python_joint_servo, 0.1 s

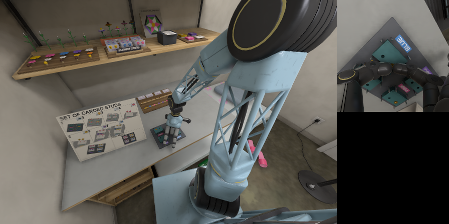R joints 26 15 34 138 -9 34 -136, 456 50 809, -7 5 -100, -87 49 9, 0, tips 0 -14 158, 30 115 164, 0 10 160, -30 117 164. Torso joints 344. Base. Camera 18 186 1496, 67 -15 -72, -22 -98 0
arm.servo_j([0.452, 0.258, 0.588, 2.401, -0.149, 0.596, -2.371])
arm.gripper.move(0.000)
arm.move_thumb(0.000, -0.014, 0.158)
arm.move_index(0.030, 0.115, 0.164)
arm.move_middle(0.000, 0.010, 0.160)
arm.move_ring(-0.030, 0.117, 0.164)
torso.move(0.344)
base.move(0.000, 0.000, 0.000)

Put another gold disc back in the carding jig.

arm.gripper.move(0.002)
arm.move_thumb(0.000, -0.015, 0.158)
arm.move_index(0.030, 0.116, 0.164)
arm.move_middle(0.000, 0.011, 0.160)
arm.move_ring(-0.030, 0.118, 0.163)
